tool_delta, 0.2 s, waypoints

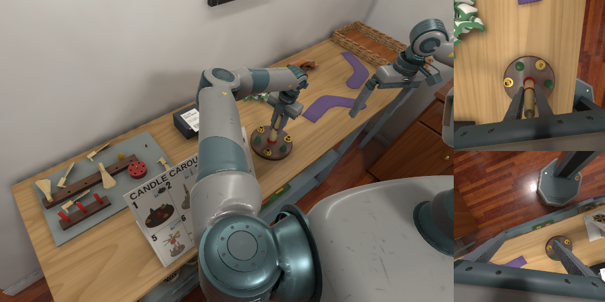R 529 560 605, 0 100 0, -98 0 -18, 128. L 274 785 708, 1 100 0, 74 0 -67, 27. Base. Camera 885, 7 80 59, 100 -9 0

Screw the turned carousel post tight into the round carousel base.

R500500500500500500500 L500500503500500573492 B500500500
